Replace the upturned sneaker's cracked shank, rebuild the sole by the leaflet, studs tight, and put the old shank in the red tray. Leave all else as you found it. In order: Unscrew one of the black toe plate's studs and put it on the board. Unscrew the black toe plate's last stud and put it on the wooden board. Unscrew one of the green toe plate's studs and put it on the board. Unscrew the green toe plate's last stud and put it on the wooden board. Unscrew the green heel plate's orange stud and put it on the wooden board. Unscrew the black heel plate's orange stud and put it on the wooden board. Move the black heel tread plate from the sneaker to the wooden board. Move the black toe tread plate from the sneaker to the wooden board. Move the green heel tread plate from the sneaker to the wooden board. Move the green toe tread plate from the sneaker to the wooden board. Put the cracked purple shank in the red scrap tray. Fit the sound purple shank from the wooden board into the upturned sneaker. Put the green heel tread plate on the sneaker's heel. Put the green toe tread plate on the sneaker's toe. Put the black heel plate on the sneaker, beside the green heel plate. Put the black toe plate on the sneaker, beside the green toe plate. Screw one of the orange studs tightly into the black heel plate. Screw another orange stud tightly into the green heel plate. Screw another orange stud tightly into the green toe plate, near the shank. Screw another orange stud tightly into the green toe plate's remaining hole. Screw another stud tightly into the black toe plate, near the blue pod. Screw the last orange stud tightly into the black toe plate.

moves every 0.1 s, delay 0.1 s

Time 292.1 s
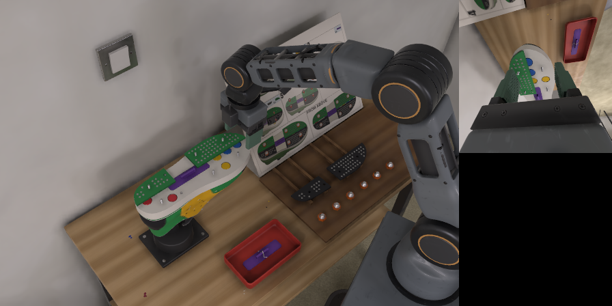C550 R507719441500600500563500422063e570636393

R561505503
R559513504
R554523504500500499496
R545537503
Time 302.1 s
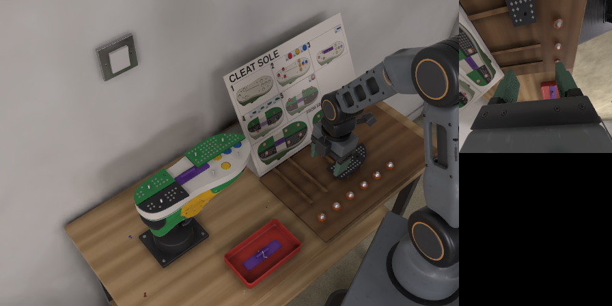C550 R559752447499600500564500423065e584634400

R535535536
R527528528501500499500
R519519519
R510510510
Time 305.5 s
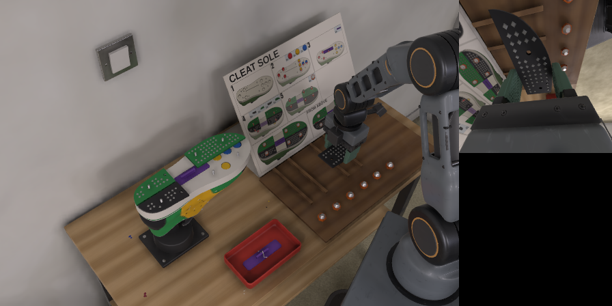C550 R565752456500600500563500422055e585636405

R462456473
R459458473
R454462475
R450467476
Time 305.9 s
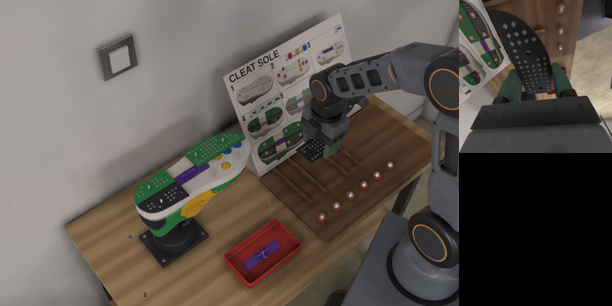C550 R548732444500600500563500422055e586630388

R445474478
R441481481
R437490484
R436497486
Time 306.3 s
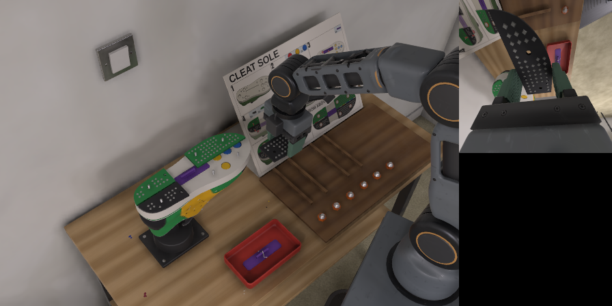C550 R524720435501600500563500422055e581630386

R438502487
R444506489
R464514493
R484520497
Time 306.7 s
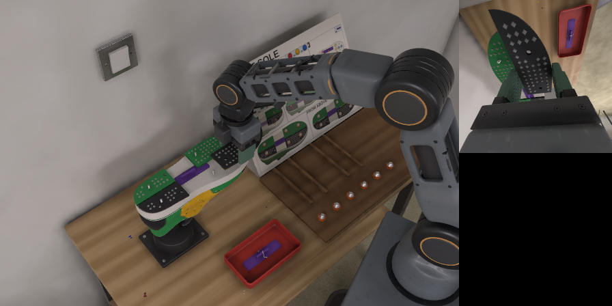C550 R498720429501600500563500422055e565637390

R495514500
hold
R500501500
hold
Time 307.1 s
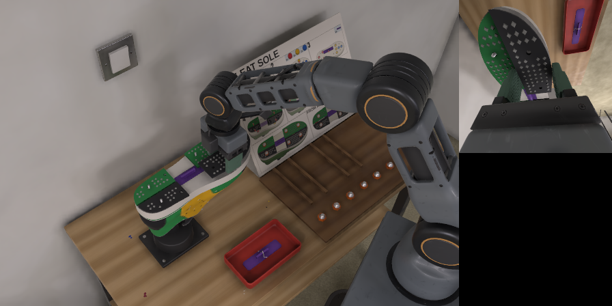C550 R493726428500600500563500422055e561639391

hold
R500501500500499500500
R499503500
R499504500
R500504500
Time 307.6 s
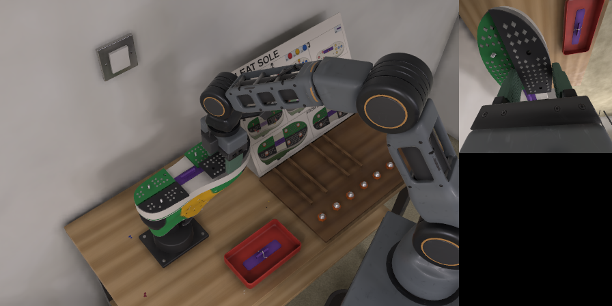C550 R493727428500600500564500423055e561640392

R501504500
R500505500
R500505500501500501500
R500505500503500502500
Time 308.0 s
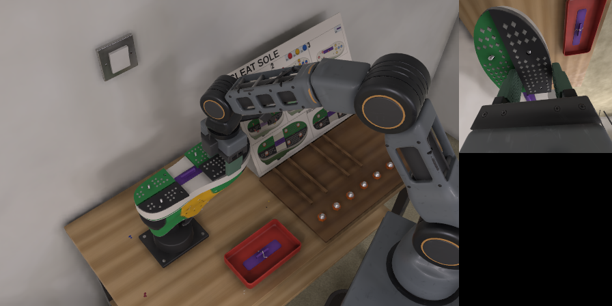C550 R493729428500600500564500423055e560640392

hold
R500501500
hold
hold
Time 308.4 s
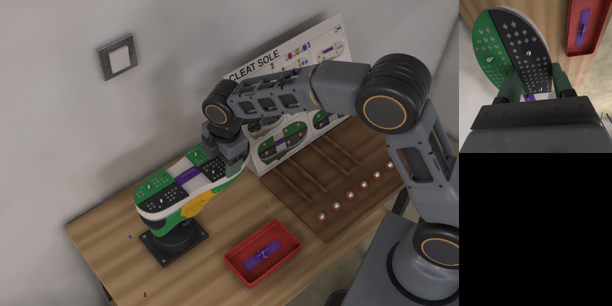C550 R493730428498600503564503423055e561640391

hold
R500501500500500500510
R500501500500500500508
hold
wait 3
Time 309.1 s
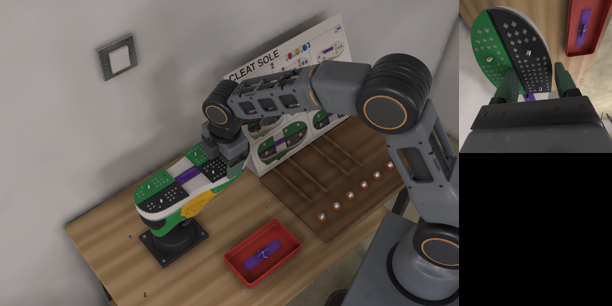C550 R493730428498600503564504423062e561640391

R501488500
R505477500500500500497
R524477498
R544485497499500500497
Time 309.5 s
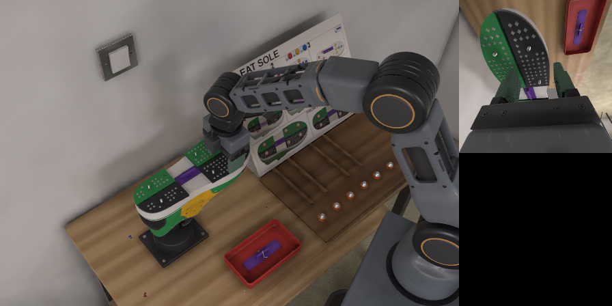C550 R496724428498600503564504423060e563638390

R557493496
R564499496500500499497
R566503498
R566507502499500499497
